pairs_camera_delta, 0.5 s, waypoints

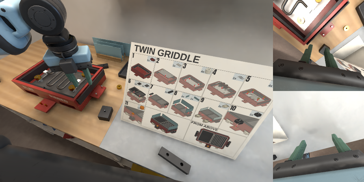R 483 204 246, 0 64 77, 91 32 -27, 80. L -193 -33 394, -1 64 77, 98 -16 14, 37. Base. Head 10 50. Camera 433, 0 -64 -77

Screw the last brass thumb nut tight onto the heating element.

R: position x=+0 y=+0 z=+0 | L: position x=+0 y=+0 z=+0 | base forward=+10 left=-14 turn_left=+0.7
